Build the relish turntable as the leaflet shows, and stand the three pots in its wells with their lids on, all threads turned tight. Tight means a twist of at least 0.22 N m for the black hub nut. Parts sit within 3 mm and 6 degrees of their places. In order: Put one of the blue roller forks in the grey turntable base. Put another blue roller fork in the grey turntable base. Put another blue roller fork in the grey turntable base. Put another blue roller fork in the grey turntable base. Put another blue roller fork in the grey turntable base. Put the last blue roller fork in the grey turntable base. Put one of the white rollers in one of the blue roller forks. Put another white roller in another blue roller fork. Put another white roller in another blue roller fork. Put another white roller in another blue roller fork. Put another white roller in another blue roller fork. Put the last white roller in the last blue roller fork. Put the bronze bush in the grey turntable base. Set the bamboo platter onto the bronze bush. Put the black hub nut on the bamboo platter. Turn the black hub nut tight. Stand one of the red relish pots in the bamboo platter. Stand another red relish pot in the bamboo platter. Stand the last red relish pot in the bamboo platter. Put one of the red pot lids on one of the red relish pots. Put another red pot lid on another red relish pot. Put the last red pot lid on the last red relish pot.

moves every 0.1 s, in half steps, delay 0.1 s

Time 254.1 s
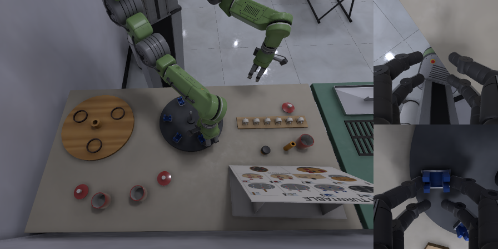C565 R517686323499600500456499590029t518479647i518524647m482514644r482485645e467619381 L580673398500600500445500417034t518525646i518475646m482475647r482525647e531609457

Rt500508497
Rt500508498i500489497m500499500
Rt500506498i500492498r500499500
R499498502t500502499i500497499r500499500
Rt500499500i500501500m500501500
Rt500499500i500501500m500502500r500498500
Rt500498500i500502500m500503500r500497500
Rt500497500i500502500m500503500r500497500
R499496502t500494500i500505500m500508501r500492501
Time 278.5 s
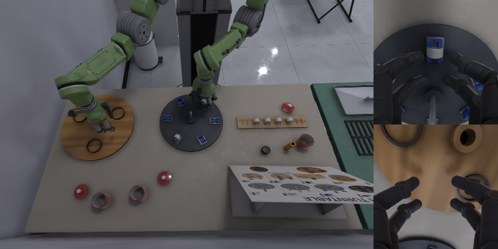C565 R411673335500600500471500596043t518470647i518530647m482529646r482470646e449612402 L516677364499600499584500446034t518525646i518475646m482479645r482521645e561625427

L578476482500486502500r500503501
L602484476502482504500
L617490472502480502500m500499500
L625492470500478502500m500499500r500501500
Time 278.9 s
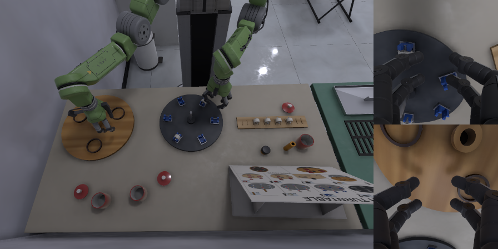C565 R411673335500600500471500596043t518470647i518530647m482529646r482470646e449612402 L535673359496600500590503456034t518525646i518475646m482476646r482524646e565624430

L627496469500478502500
L627498469500478502500
L625500468500478502500
L625504470502478502500
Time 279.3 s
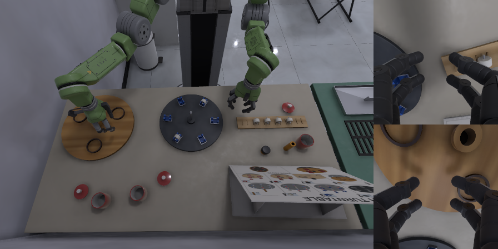C565 R411673335500600500471500596043t518470647i518530647m482529646r482470646e449612402 L560673353493600499595506470034t518525646i518475646m482475646r482525646e568623429

L627506470502480500500
L627508468502480500500
L627508468500478502500
L627508469500478502500
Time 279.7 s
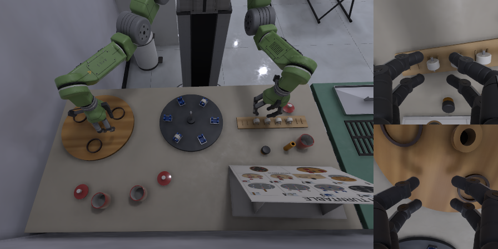C565 R411673335500600500471500596043t518470647i518530647m482529646r482470646e449612402 L586674346491600500598509485034t518525646i518475646m482475646r482525646e573622420

L625510468502478500500
L611510472502480500500
L592508478500484500500
L566508485500490500500
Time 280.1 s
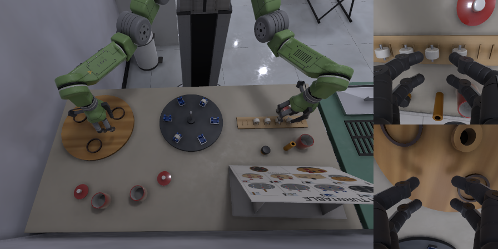C565 R411673335500600500471500596043t518470647i518530647m482529646r482470646e449612402 L608677340489599500599511499034t518525646i518475646m482475646r482525646e582620410

L540506491500494500500
L518502496
L506498500500498498500
L500498502
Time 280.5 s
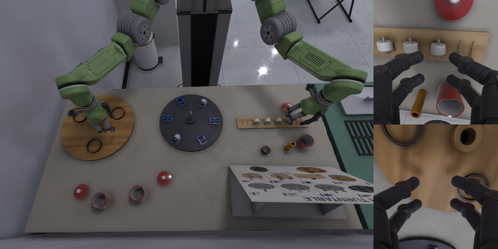C565 R411673335500600500471500596043t518470647i518530647m482529646r482470646e449612402 L614678339489599500599511502034t518525646i518475646m482475646r482525646e584619407

hold
hold
hold
hold
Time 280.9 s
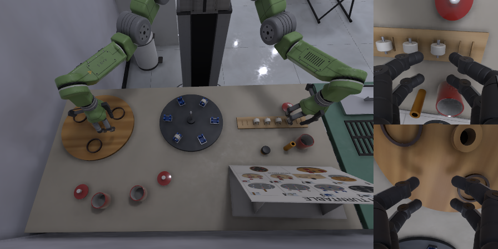C565 R411673335500600500471500596043t518470647i518530647m482529646r482470646e449612402 L614678339489599500599511502034t518525646i518475646m482475646r482525646e584619407

L498498502
hold
hold
hold
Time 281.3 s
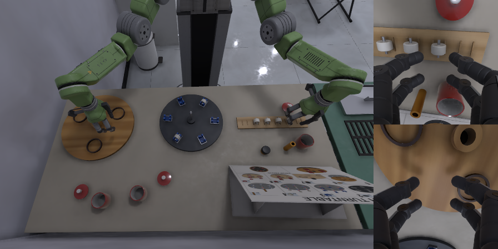C565 R411673335500600500471500596043t518470647i518530647m482529646r482470646e449612402 L614677339490599500599510502034t518525646i518475646m482475646r482525646e584619407

hold
hold
hold
hold
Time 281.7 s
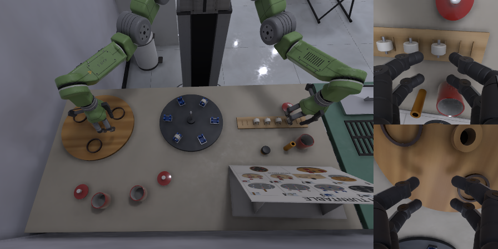C565 R411673335500600500471500596043t518470647i518530647m482529646r482470646e449612402 L614677339489599500599511502034t518525646i518475646m482475646r482525646e584619407

hold
hold
hold
hold
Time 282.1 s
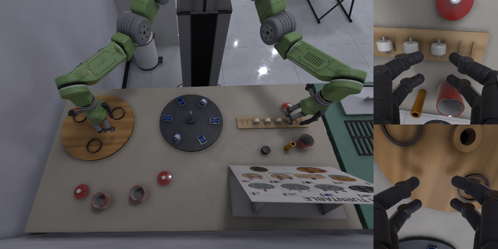C565 R411673335500600500471500596043t518470647i518530647m482529646r482470646e449612402 L614677339489599500599511502034t518525646i518475646m482475646r482525646e584619407

hold
hold
L500516502
L500534502
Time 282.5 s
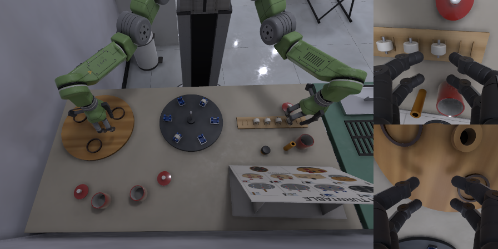C565 R411673335500600500471500596043t518470647i518530647m482529646r482470646e449612402 L614679339489599500599511502034t518525646i518475646m482475646r482525646e584620407

L500538502
L500532500498500500500
L500526502
L500520502t500498500i500502500m500503500r500498500
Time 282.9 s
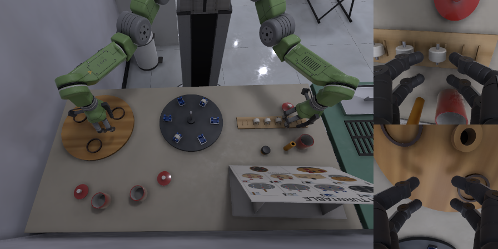C565 R411673335500600500471500596043t518470647i518530647m482529646r482470646e449612402 L613686339489599500599511502034t518525646i518475646m482475646r482525646e584622407

L502512502t500492500i500504500m500505500r500496500
Lt500496500
L500500502t500496500i500504500m500505500r500496500
Lt500496500i500504500m500505500r500496500
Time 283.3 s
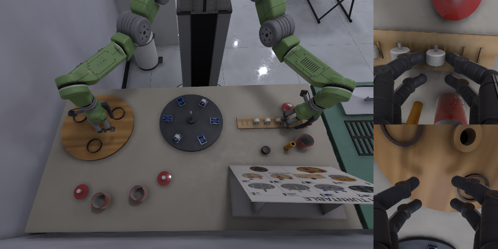C565 R411673335500600500471500596043t518470647i518530647m482529646r482470646e449612402 L614688339489599500599511502025t518520646i518479646m482480646r482521646e584622407

Lr500496500
Lt500499500i500500501m500501500r500500501
Lt500495498i500508498m500507498r500494498
Lt500490495i500515494m500514494r500487494
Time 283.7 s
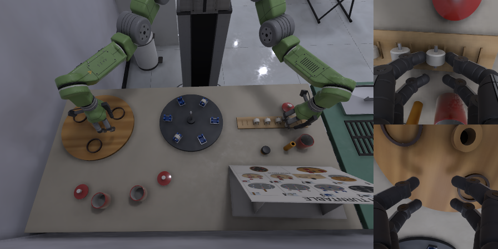C565 R411673335500600500471500596043t518470647i518530647m482529646r482470646e449612402 L614687339489599500599511502023t518519647i518480647m482484646r482518646e584622407

Lt500486494i500520492m500518492r500482492
L500492502m500512494r500487495
L500472502t500486495i500520492m500508497
L496456502500502500500m500507497
